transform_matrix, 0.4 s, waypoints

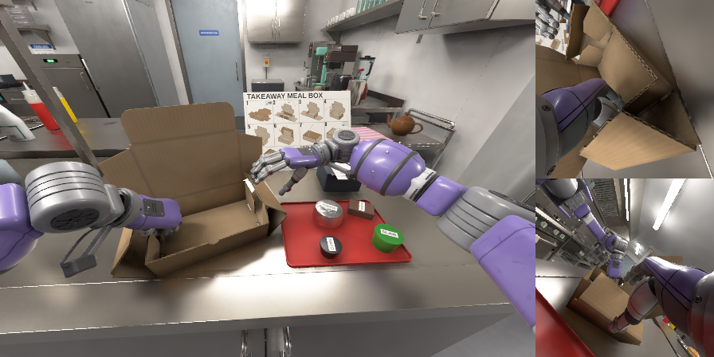R 541 -120 1002, 4 69 -72, -17 72 67, 86, tips 15 -4 124, 21 97 125, 4 97 125, -13 98 122. L 523 159 930, 42 40 -82, -33 91 27, 0, tips 16 -43 122, 21 -55 124, 4 -55 124, -12 -54 121. Base. Head -14 34. Camera 188 -22 1273, 80 -20 -56, -25 -97 0
right matrix: -0.984 -0.172 0.038 0.541 -0.099 0.719 0.688 -0.120 -0.145 0.674 -0.725 1.002; gripper: 0.086; thumb: 0.015 -0.004 0.124; index: 0.021 0.097 0.125; middle: 0.004 0.097 0.125; ring: -0.013 0.098 0.122
left matrix: -0.849 -0.326 0.416 0.523 -0.154 0.906 0.395 0.159 -0.506 0.271 -0.819 0.930; gripper: 0.000; thumb: 0.016 -0.043 0.122; index: 0.021 -0.055 0.124; middle: 0.004 -0.055 0.124; ring: -0.012 -0.054 0.121
base: 0.000 0.000 0.000
head: -0.249 0.600

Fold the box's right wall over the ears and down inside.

right matrix: -0.984 -0.177 0.025 0.540 -0.108 0.700 0.706 -0.120 -0.143 0.692 -0.708 0.988; thumb: 0.015 -0.003 0.124
left matrix: -0.854 -0.326 0.406 0.522 -0.154 0.903 0.402 0.160 -0.498 0.281 -0.820 0.926; thumb: 0.021 -0.078 0.099; index: 0.020 -0.034 0.113; middle: 0.004 -0.044 0.118; ring: -0.012 -0.051 0.120
